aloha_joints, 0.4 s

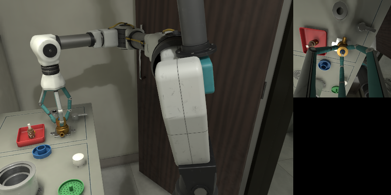R joints 95 60 -84 106 -93 92 40, 522 -245 55, 0 0 -100, -100 -10 0, 32, tips 0 -21 198, 19 13 199, -21 11 199. Torso joints 207. Base. Camera 88 512 548, 10 -89 -44, -99 -12 0
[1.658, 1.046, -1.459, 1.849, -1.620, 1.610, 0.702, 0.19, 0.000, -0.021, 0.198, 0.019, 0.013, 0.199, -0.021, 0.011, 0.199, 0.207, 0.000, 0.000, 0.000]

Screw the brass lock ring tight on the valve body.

[1.640, 1.049, -1.439, 1.849, -1.629, 1.617, 1.741, 0.10, 0.000, -0.006, 0.194, -0.002, 0.001, 0.192, 0.001, 0.000, 0.191, 0.208, 0.000, 0.000, 0.000]
